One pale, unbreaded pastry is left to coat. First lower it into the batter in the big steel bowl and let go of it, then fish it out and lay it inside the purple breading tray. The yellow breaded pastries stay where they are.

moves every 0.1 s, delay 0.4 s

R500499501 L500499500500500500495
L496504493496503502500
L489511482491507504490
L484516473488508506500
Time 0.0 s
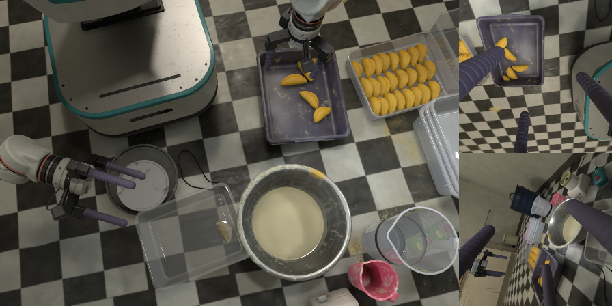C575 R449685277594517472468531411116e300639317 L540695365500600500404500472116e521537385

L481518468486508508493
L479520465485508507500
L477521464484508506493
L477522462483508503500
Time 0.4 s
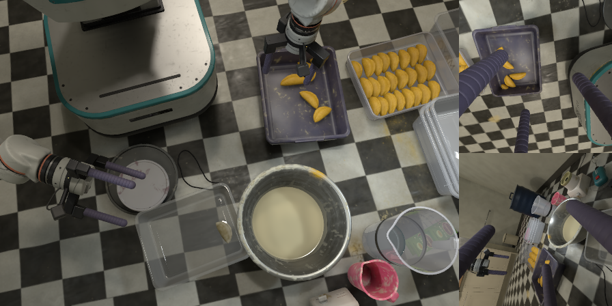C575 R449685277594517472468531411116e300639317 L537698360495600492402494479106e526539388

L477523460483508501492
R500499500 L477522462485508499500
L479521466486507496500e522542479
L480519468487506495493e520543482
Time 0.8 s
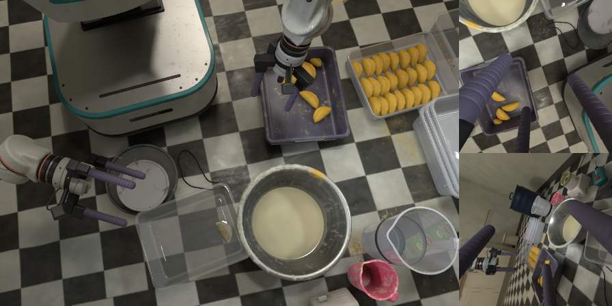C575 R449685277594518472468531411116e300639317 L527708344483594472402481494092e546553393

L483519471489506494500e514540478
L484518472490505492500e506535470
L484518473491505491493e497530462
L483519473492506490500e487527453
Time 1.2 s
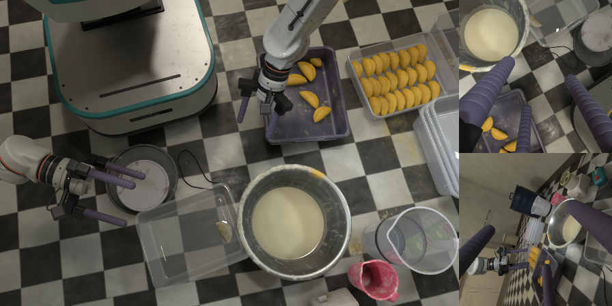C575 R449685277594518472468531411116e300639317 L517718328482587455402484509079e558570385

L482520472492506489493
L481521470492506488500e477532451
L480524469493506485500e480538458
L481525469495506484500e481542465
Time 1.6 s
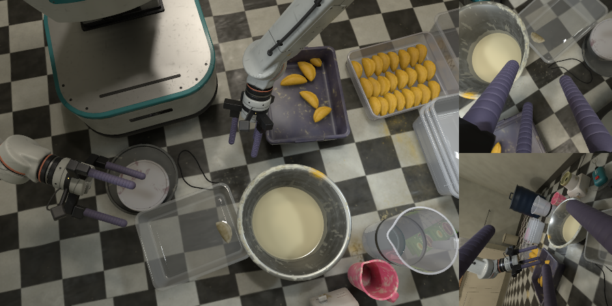C575 R449685277594518472468531411116e300639317 L510726315487582444402498519070e561585372

L482525471497506483500e480543470
L483525473498506483500e477540472
L485525475500506483497e467529468
L486524476501506483500e455521464
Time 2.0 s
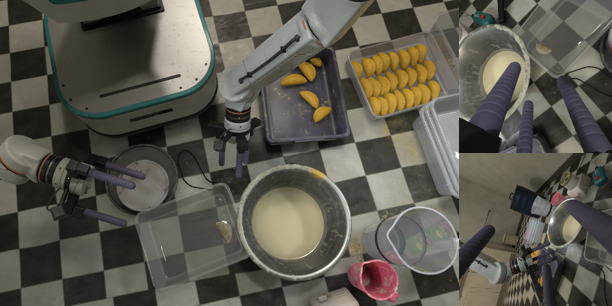C575 R449685277594518472468531411116e300639317 L502737302498578437406520527063e552599351

L487524477502506483500e449518466
L489525478504505483500e450517471
L492524478505505483500e453517477
L493525480506505483500e455521482
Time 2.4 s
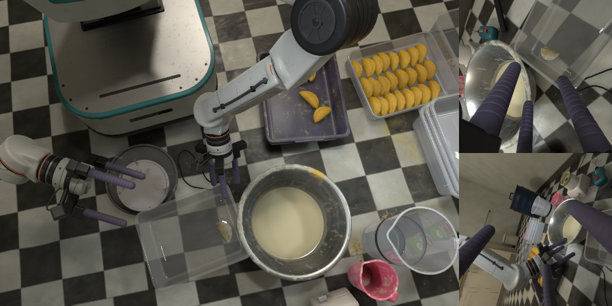C575 R449685277594517472468531411116e300639317 L496748289512575435417543535061e541615338

L495525481507504484500
L498525482508503484500
L500526483509502484500
L502526484508501488500
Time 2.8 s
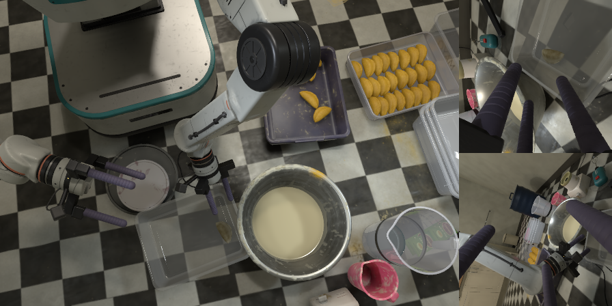C575 R449685277594517472468531411116e300639317 L492759279526574438434561544060e519622325

R501499501 L503525484
L506523485501500499500
L507520488
L505513492
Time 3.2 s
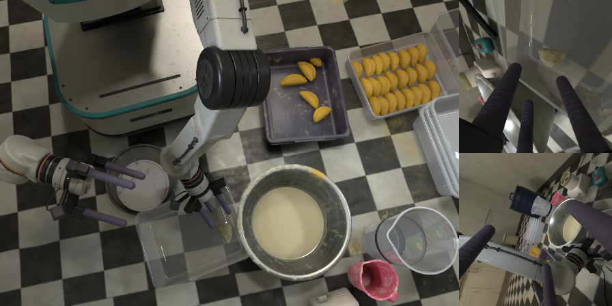C575 R449685277594517472468531411116e300639317 L491772271541573445452568555060e501633321

L502506498
hold
hold
hold
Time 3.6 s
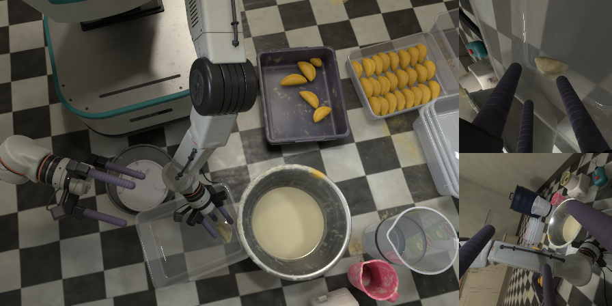C575 R449685277594517472468531411116e300639317 L493781265543573447454568557060e496644323

hold
hold
L500498500
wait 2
L500499500
hold
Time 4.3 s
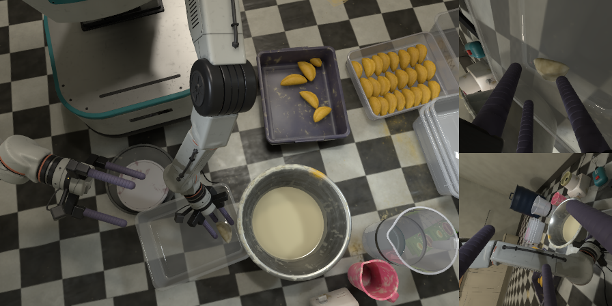C575 R449685277594517472468531411116e300639317 L494782265543573447454568556060e496645323

L501500499
L503507496
L506514493501500500500
L507516491e501522508
L507515491500500500500
L506512493
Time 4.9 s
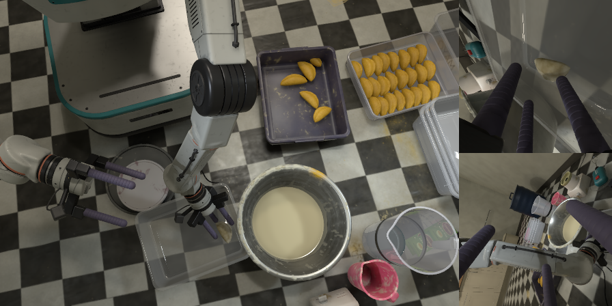C575 R449685277594517472468531411116e300639317 L494782264543573447454568556060e497645323

L505509495
L504507496
L503506498500500500472
L501504501
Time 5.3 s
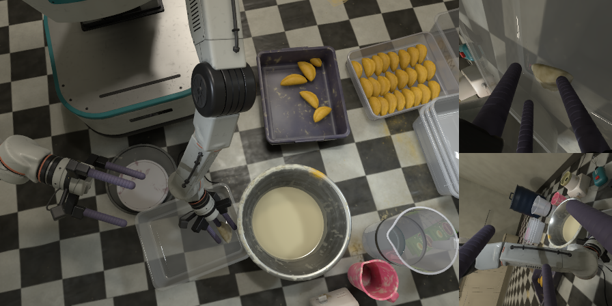C575 R449685277594517472468531411116e300639317 L497789261543573448454568557060e496653326

L499504505
L499502504
L500500501
hold
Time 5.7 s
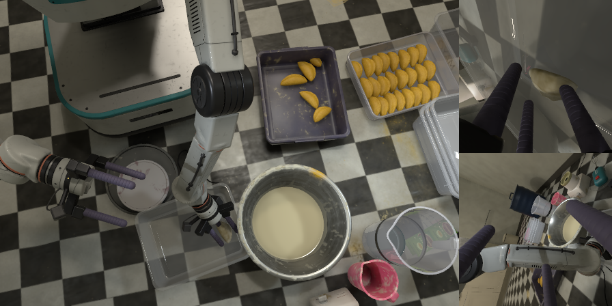C575 R449685277594517472468531411116e300639317 L498793259543573448454568557060e496658328

hold
hold
hold
L498491503
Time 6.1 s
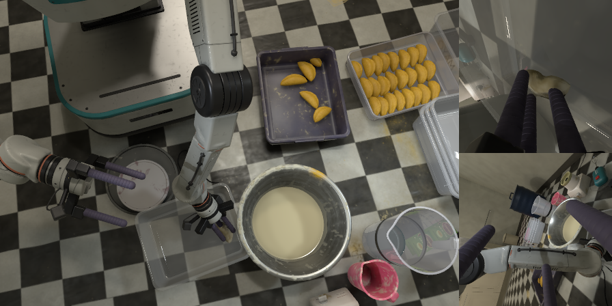C575 R449685277594517472468531411116e300639317 L498795260543573448454568557033e495659329

L496482506
L495476507
L494476507
L494477507
L495479507e506482495
L497487504e505490498
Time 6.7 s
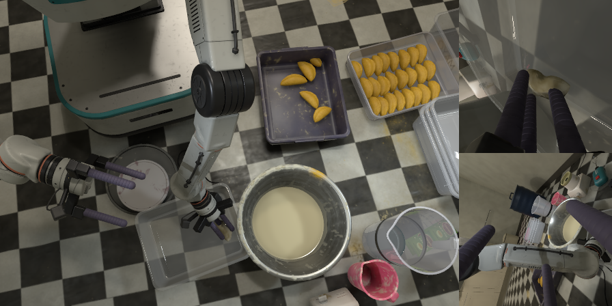C575 R449685277594517472468531411116e300639317 L497790262543573448454568557033e496655327

L500496501e500498499
hold
hold
L497485504
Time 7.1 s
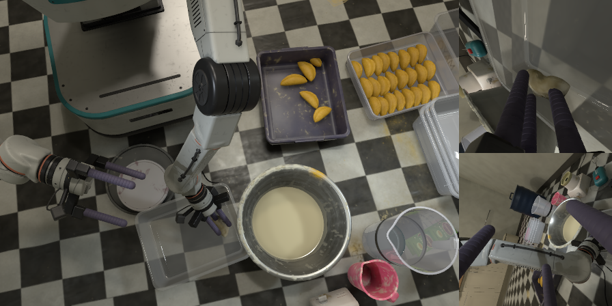C575 R449685277595517472468531411116e300639317 L495780265543573448454568557033e498644323

L494470508
L494458510
L497453511e510456496
L506451509e515454499
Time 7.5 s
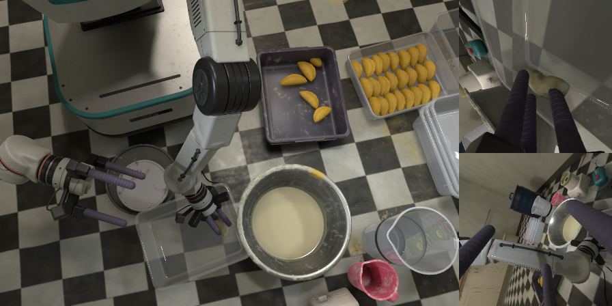C575 R449685277594517472468532411116e300640317 L495780265543573448454568557032e498643323

L516454506501500501500
L531465502
L543477498501499501500
L550492496e534490512
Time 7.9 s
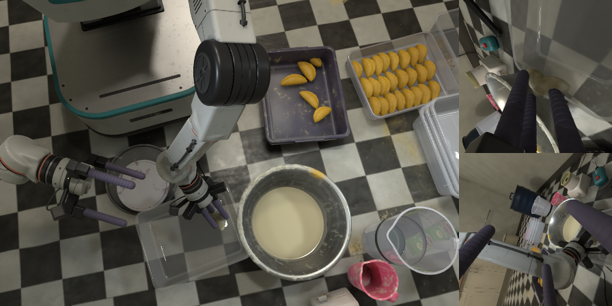C575 R449685277595517472468532411116e300639317 L493761269543573448454568557032e500627320

L551503493e533504512
L550514493501500500500
L548519493501500501500
L546523493
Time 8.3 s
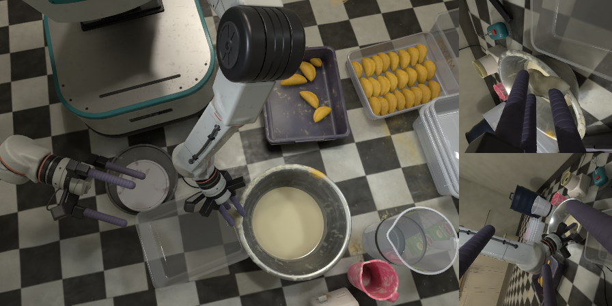C575 R449685277595517472468531411116e300639317 L507748269542575449452566558032e511610323

L544527493500500501500e519528510
L540530492e516534510
L537533492500500500500e510538509
L532534493
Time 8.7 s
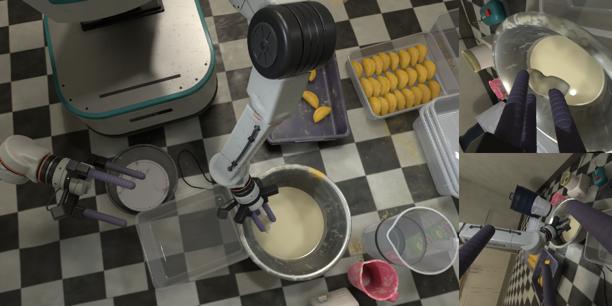C575 R449685277594517472468531411116e300639317 L529755266542576450452565558032e523614327

L526534494500500501500
L520532494
L515529494
L510526495500500500500
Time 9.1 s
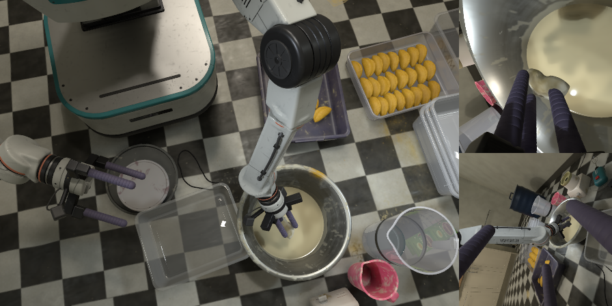C575 R449685277594518472468531411116e300639317 L547769262542576451451565559032e529628331

L507523495
L504519496
L502514497
L501507499
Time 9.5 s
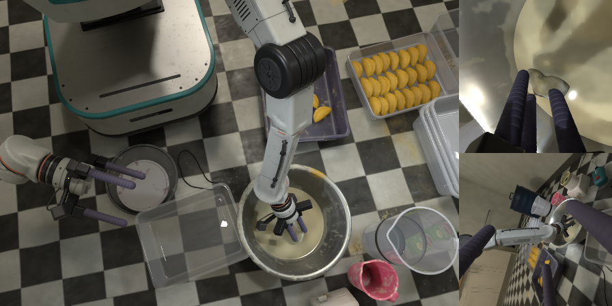C575 R449685277594518472468531411116e300639317 L556784260541577451451564559032e528644334

L499501500
hold
hold
L500499500500500500540
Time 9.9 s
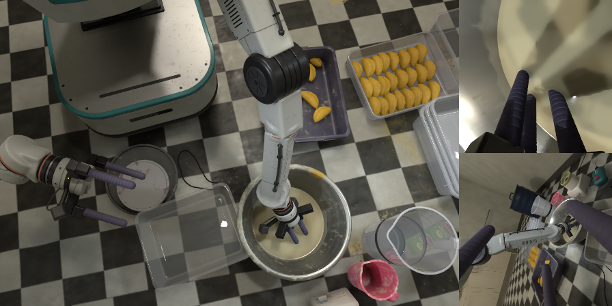C575 R449685277594518472468531411116e300639317 L558792258541577451451564559032e523656336

hold
hold
hold
hold
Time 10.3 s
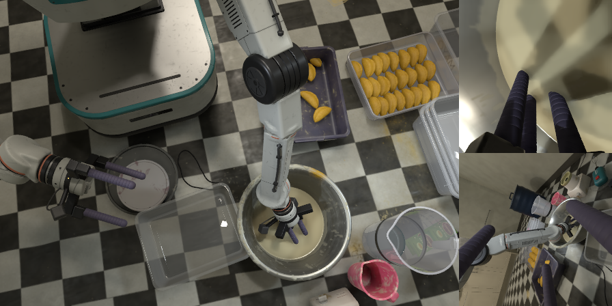C575 R449685277594517472468531411116e300639317 L557792258541577451451564559032e523657336

hold
L499497501e503500502
L497491504
L495483507
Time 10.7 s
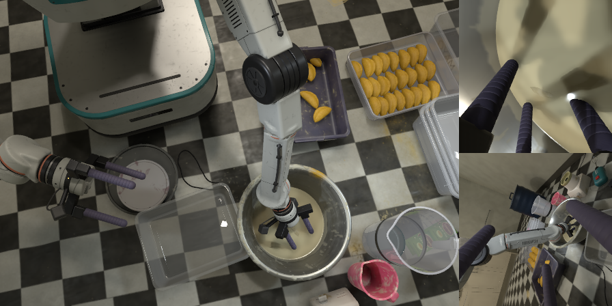C575 R449685277594517472468531411116e300639317 L557792258541577451451564559072e523657336

L493479509
L493479509
L495487506
L499495503
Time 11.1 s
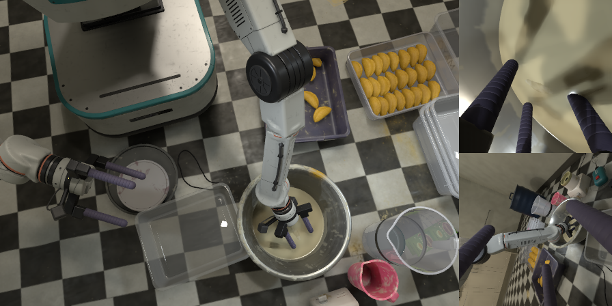C575 R449685277594517472468531411116e300639317 L556789259541577451451564559072e525655336

hold
hold
hold
L502507495
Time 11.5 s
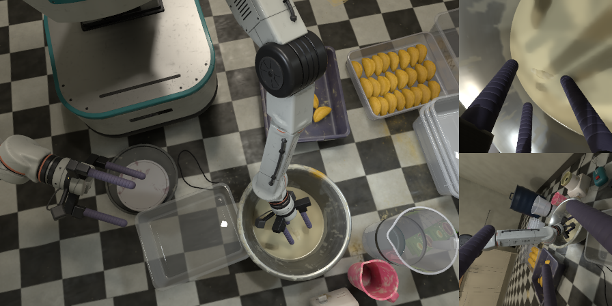C575 R449685277594517472468531411116e300639317 L554782262541577451451564559072e529644334

L505513491
L506515491
L505511493
L504509496
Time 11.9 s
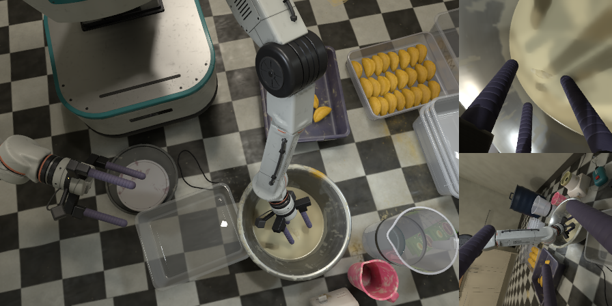C575 R449685277594517472468531411116e300639317 L554783262541577451451564559072e529644334

L503506497
L501503498
hold
hold
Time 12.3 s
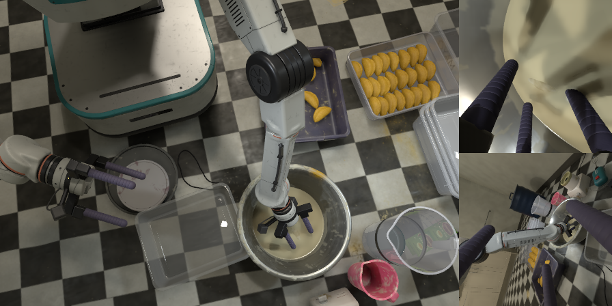C575 R449685277594517472468531411116e300639317 L557789258541577451451564559072e525653335

L500499501499500500460
hold
L500499501500500500500
hold
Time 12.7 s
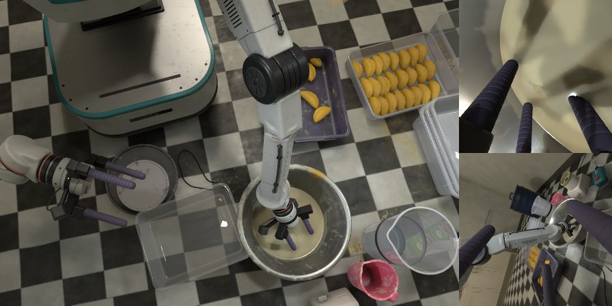C575 R449685277594517472468531411116e300639317 L557791257541577451451564559072e523656336

hold
hold
hold
hold
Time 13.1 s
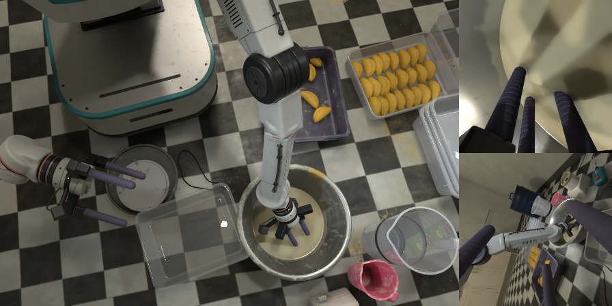C575 R449685277594517472468531411116e300639317 L557791258541577451451564559034e523656336

L498490502
L497481504e512479497
L497475504
L497475506
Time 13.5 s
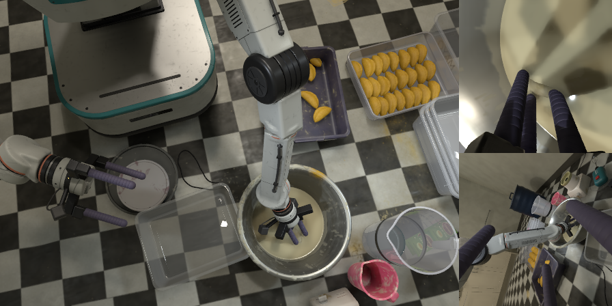C575 R449685277594517472468531411116e300639317 L557791258541577451451564559033e523656336

L496475505
L497478504
L498487502
hold
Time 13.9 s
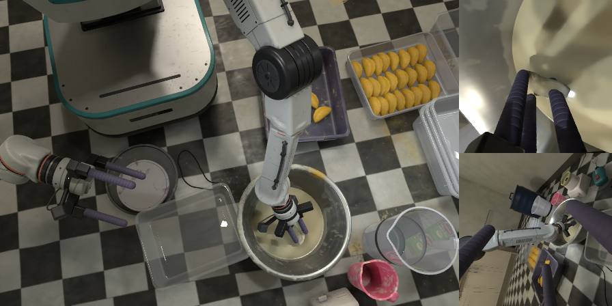C575 R449685277594517472468531411116e300639317 L556783259541577451451564559033e527648335

L500499501
hold
hold
hold
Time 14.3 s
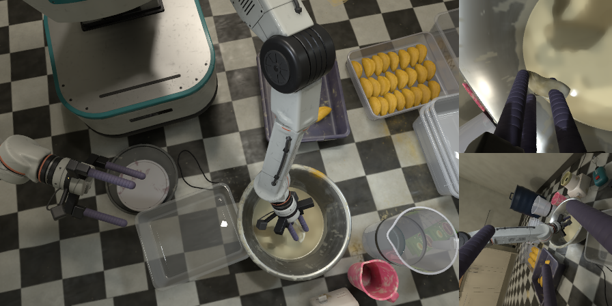C575 R449685277594517472468531411116e300639317 L555776261541577451451564559033e530638333

hold
hold
hold
hold
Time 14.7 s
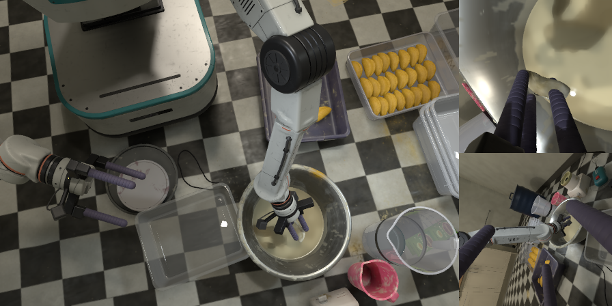C575 R449685277594517472468531411116e300639317 L555776261541577451451564559033e530637333

L498485505
L496470511500501500500e514469503
L497461520499503499500
L498461529498504499500
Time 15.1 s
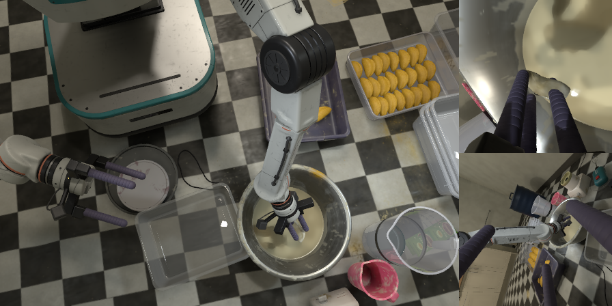C575 R449685277594517472468531411116e300639317 L555776261541577451451564559033e530637333

L499463536497505499500
L500469542497506499500e528469524
L502476547497507499500e530478529
L503481549496507498500e529485530
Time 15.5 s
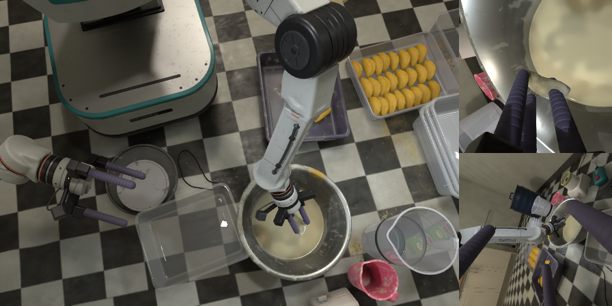C575 R449685277594517472468531411116e300640317 L553763267540576449453565560033e536626335

L504486551496508498500e528492532
L504492552496509498500e526498532
L504498553496509498500e524505532
L504501552495508498500e524509534
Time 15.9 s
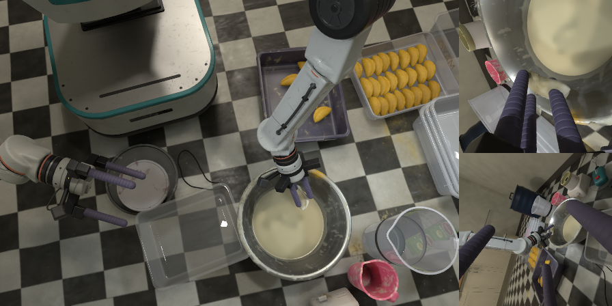C575 R449685277594517472468532411116e300640317 L554751286536573442460569561033e548611345

L505507552495508499500e522516534
L505511552496509498500e519518532
L505516551496509498500e517524530
L505519549496508498500e512530528
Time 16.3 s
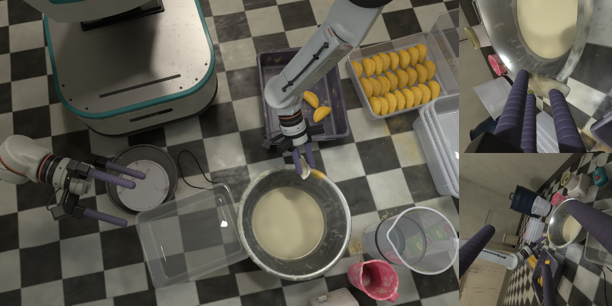C575 R449685277594517472468531411116e300640317 L556748308531568434470573561033e559609358

L505524546496508498500
L505527543496507499500
L505530537497506499500
L504530531498505499500e493539499
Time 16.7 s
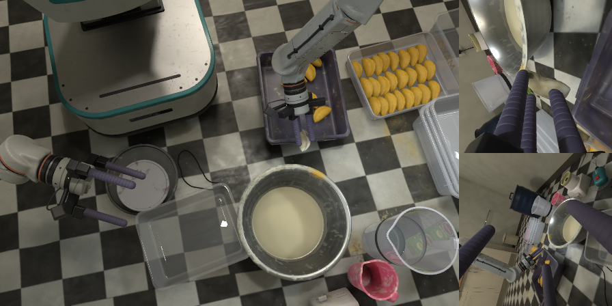C575 R449685277594518472468531411116e300639317 L558754330524563426480577560033e567617372

L503531526498504499500e488540491
L502533521
L501532517500501500500
L501529512
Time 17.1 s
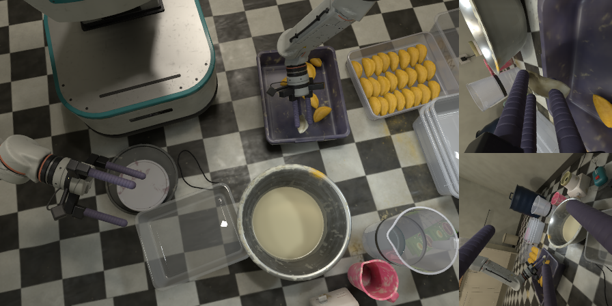C575 R449685277594518472468531411116e300639317 L561766348517559421487581558033e570632381

L501525507
L501522504
L500517503
L500512501
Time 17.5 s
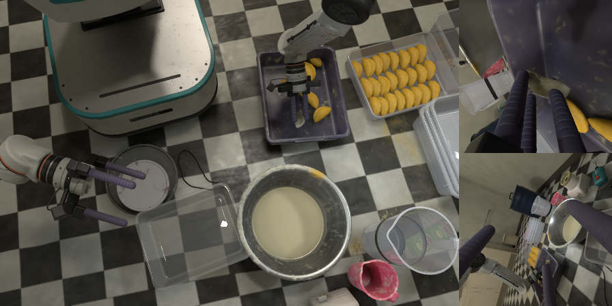C575 R449685277594518472468531411116e300640317 L561781357514558419490582557033e564649379

L500506500
hold
hold
hold
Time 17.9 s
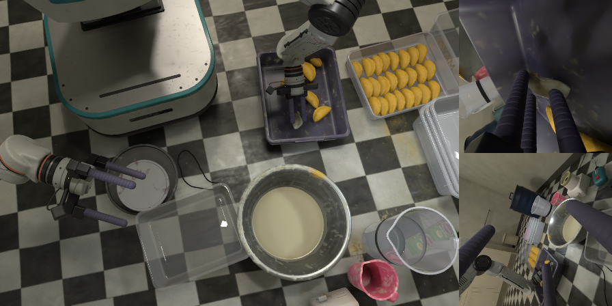C575 R449685277594518472468531411116e300640317 L562790358514558420489582557033e560660379

hold
L500499500500500500521
hold
hold
